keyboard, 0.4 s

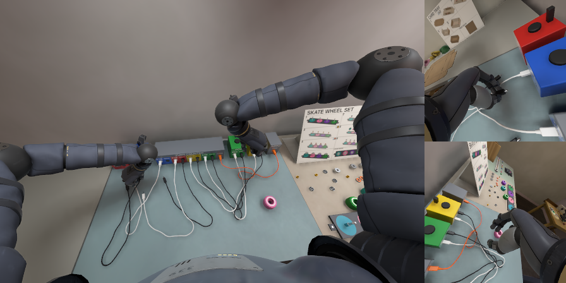R 151 448 334, 1 100 6, 99 0 -11, 25, tips 15 27 125, 24 67 125, 6 67 125, -10 41 66, -22 40 59. L -346 621 297, -2 100 9, 94 -1 35, 5, tips 14 -36 124, 25 -56 126, 7 -57 125, -10 -43 56, -22 -41 51. Base. Head -7 50. Camera 680, 0 77 64, 100 0 0

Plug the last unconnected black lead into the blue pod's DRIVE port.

L> a5 f11 w48 k3 x5
